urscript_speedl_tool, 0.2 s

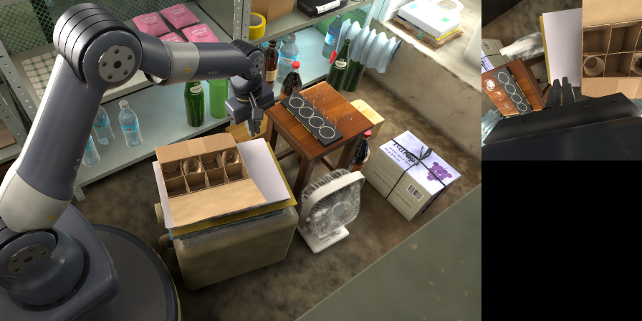R 69 723 645, 17 98 -1, -85 14 -51, 6. Base. Camera 1298, 4 80 60, 100 -5 0

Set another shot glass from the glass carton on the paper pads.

speedl(in_tool([-0.002, 0.221, 0.049, -0.44, -0.21, 0.86]), a=5)
rq_move(237)
set_base([0.000, 0.000, 0.00])
